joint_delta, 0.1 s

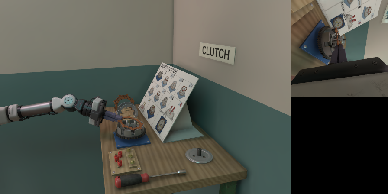R joints -97 78 90 122 61 30 -49, 728 90 89, 69 -66 -29, 21 -20 96, 2. Torso joints 572. Base. Camera 345 -682 464, 53 79 -31, 82 -57 -2

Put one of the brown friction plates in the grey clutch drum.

R498492510498504498509498 B500500500
